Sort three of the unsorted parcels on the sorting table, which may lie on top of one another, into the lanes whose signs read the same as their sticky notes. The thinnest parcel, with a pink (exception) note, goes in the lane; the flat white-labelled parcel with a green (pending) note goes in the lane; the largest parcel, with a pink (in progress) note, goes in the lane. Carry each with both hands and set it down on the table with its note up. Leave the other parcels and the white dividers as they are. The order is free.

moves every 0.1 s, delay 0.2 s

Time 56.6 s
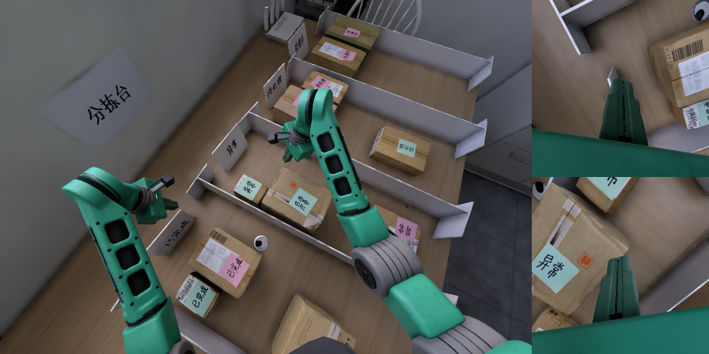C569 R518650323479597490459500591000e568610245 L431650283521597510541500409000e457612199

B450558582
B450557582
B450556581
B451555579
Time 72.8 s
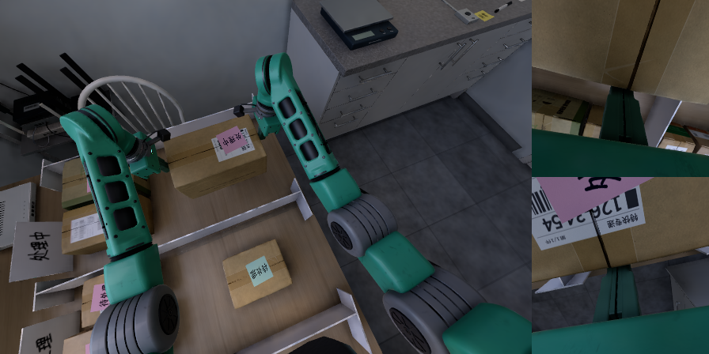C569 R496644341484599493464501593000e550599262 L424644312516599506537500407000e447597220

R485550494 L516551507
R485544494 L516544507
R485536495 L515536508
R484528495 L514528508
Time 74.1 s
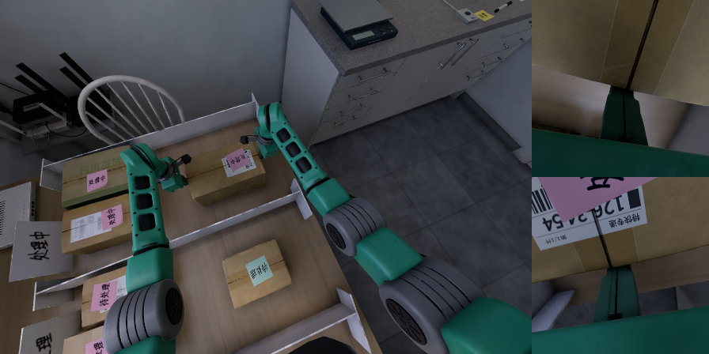C569 R496681341484598493464500593000e550607262 L424681313516598507537500407000e446603222

R502488501 L498490499
R506476503499500502540 L494478498501500498540
R509459505500500501540 L491459498501500499540
R511448505500500500540 L489447496500500500540
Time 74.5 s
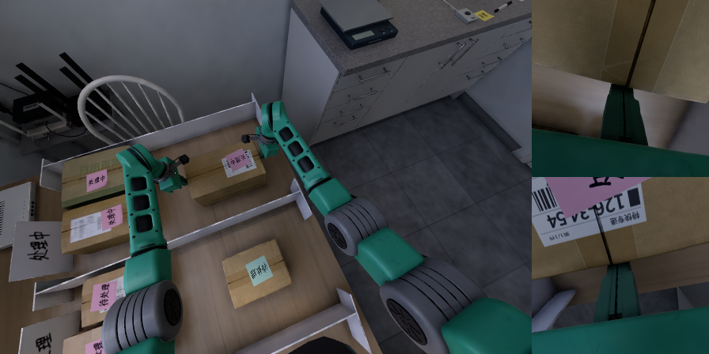C569 R496678341481598492463500593000e550607262 L423679313519598508537500407000e446603221

R510443504500500500540 L490443496499500500540
R509446504499500500540 L490447497499500500540
R508454503499500500540 L492455498499500500540
R507462503499500500540 L494463497500500499540
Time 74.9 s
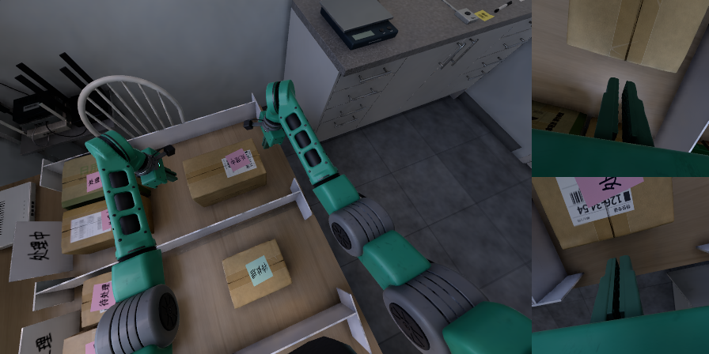C569 R500659343481598493464500593006e552605262 L420659312519598508537501407012e445602219

R505472501500500500540 L496471497500500499540
R504479501500499500540 L496478498499500500540
R502489500500499499540 L498488499499500500540
R501495501499500499540 L499495500499500500540
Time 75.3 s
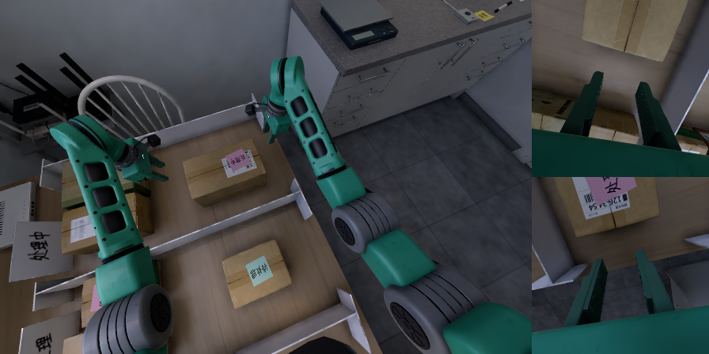C569 R503645344480598493464500593042e553601264 L417645311519598509537501407048e443598220

R500499500499500500540 L500500500500500500540
R500500500500500500540 L500500500500500500534
hold
R500500500500500500500
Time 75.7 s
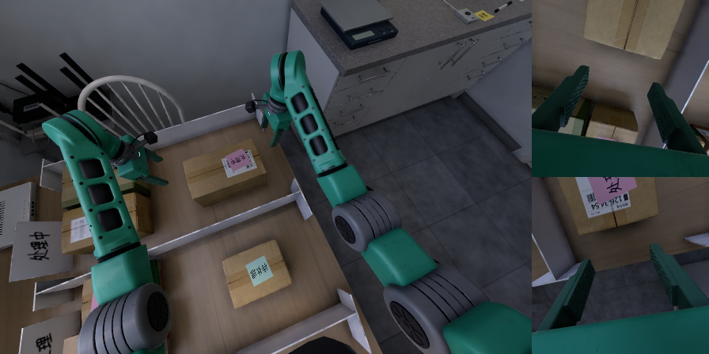C569 R503643344481598492463501593078e553600264 L417643311519598508537500407084e443596220

hold
R500500500
hold
hold
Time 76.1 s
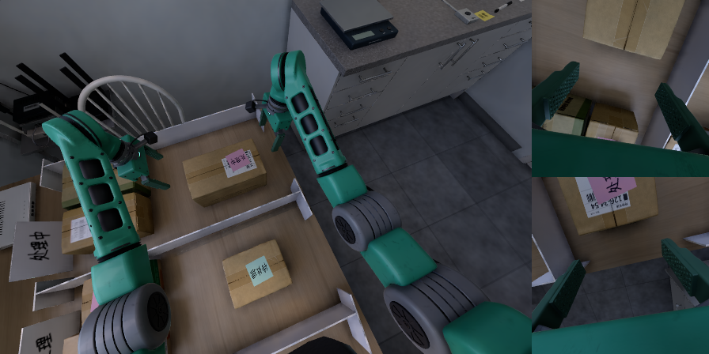C569 R503643344481598492463500593104e553600264 L417643311519598508537500407104e443597220

hold
hold
hold
hold
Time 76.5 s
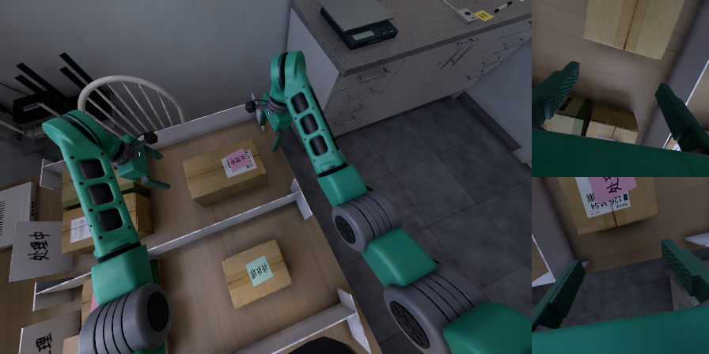C569 R503643344481598492463500593104e553600264 L417643311519598508537500407104e443597220

hold
hold
hold
hold
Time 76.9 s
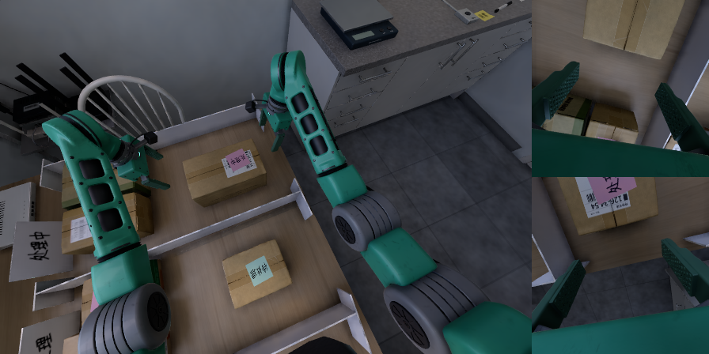C569 R503643344481598492463500593104e553600264 L417643311519598508537500407104e443597220

done
